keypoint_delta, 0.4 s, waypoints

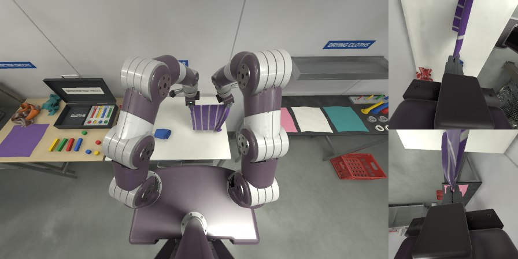R 194 570 490, 37 92 15, -28 -4 96, 6. L -19 577 492, 0 99 17, 0 17 -99, 2. Base. Head 0 60. Camera 1762, 0 87 50, 100 0 0

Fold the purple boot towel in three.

R501500500500500495498500504 L500500500499502495499500504 B500500500
